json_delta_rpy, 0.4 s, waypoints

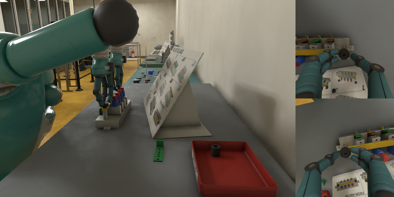R 336 -64 99, 1 1 -100, 42 91 1, 29, tips 0 -24 145, 12 22 146, -12 22 147. L 409 163 99, 0 -1 -100, 38 93 -1, 28, tips 0 23 146, 12 -22 147, -12 -22 147. Base. Camera 321 -855 317, 21 94 -27, 98 -22 -2

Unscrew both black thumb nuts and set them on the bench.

{"right": {"position": {"x": -0.9, "y": 1.7, "z": 0.2}, "rotation": {"roll": 0.2, "pitch": 0.3, "yaw": -54.3}, "thumb": {"thumb_x": 0.0, "thumb_y": 0.6, "thumb_z": -0.1}, "index": {"index_x": 0.0, "index_y": 0.1, "index_z": -0.1}, "middle": {"middle_x": 0.0, "middle_y": 0.1, "middle_z": -0.1}}, "left": {"position": {"x": 0.5, "y": -1.5, "z": 0.2}, "rotation": {"roll": 0.4, "pitch": 0.1, "yaw": -54.3}, "thumb": {"thumb_x": 0.0, "thumb_y": 0.1, "thumb_z": 0.0}, "index": {"index_x": 0.0, "index_y": -0.1, "index_z": -0.1}, "middle": {"middle_x": 0.0, "middle_y": -0.1, "middle_z": 0.0}}}
